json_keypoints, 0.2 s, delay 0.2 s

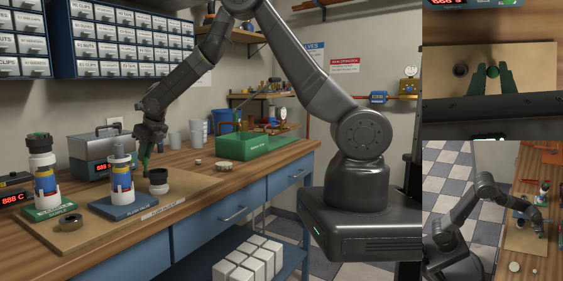R 647 -264 87, 34 -25 -91, -59 -81 0, 20. Base. Camera 409 684 321, 1 -98 -19, -100 0 -3
{"arm": {"points": [606.0, -234.0, 195.3, 658.6, -248.3, 86.6, 635.2, -280.2, 86.6]}, "base": [0.0, 0.0, 0.000]}

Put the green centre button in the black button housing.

{"arm": {"points": [603.9, -230.3, 228.2, 655.4, -245.9, 119.5, 634.4, -274.7, 119.5]}}
